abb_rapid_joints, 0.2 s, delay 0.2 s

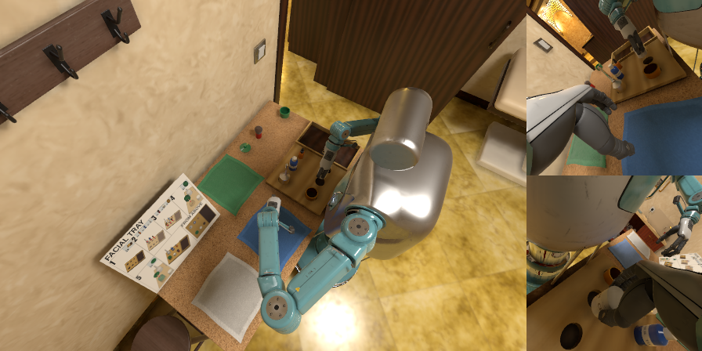R joints -1 42 -29 139 56 -76 -37, 225 -126 92, 0 0 -100, 3 100 0, 39, tips 15 18 124, 21 72 125, 4 73 125. L joints 78 75 -96 133 79 -40 -14, 330 200 163, 1 0 -100, -35 94 0, 70, tips 15 -4 125, 21 -89 126, 4 -90 125. Torso joints 366. Base. Camera 198 559 1223, 21 -41 -89, -88 -48 1
T_ROB_R: MoveAbsJ [-1.1,42.3,-29.1,138.8,56.0,-76.4,-37.0], vmax, fine, tool0;
T_ROB_R: g_MoveTo 38.8;
T_ROB_R: Set_thumb [15.0,18.4,124.1];
T_ROB_R: Set_index [21.4,71.6,125.1];
T_ROB_R: Set_middle [3.9,72.7,125.1];
T_ROB_L: MoveAbsJ [77.5,74.8,-96.1,132.9,78.9,-40.2,-13.7], vmax, fine, tool0;
T_ROB_L: g_MoveTo 70.4;
T_ROB_L: Set_thumb [15.0,-4.3,124.5];
T_ROB_L: Set_index [21.2,-89.5,125.6];
T_ROB_L: Set_middle [4.3,-89.8,125.4];
Set_torso [366.2];
Set_base [0.0,0.0,0.0];

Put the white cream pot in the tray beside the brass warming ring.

T_ROB_R: MoveAbsJ [-2.4,38.1,-32.7,136.3,50.3,-75.7,-38.0], vmax, fine, tool0;
T_ROB_R: g_MoveTo 23.9;
T_ROB_R: Set_thumb [16.3,34.2,121.3];
T_ROB_R: Set_index [20.3,61.8,123.0];
T_ROB_R: Set_middle [3.8,66.9,124.0];
T_ROB_L: MoveAbsJ [77.4,74.7,-96.1,132.8,78.9,-40.1,-13.7], vmax, fine, tool0;
T_ROB_L: Set_thumb [15.1,-4.6,124.5];
T_ROB_L: Set_index [21.1,-89.8,125.6];
T_ROB_L: Set_middle [4.3,-90.2,125.5];
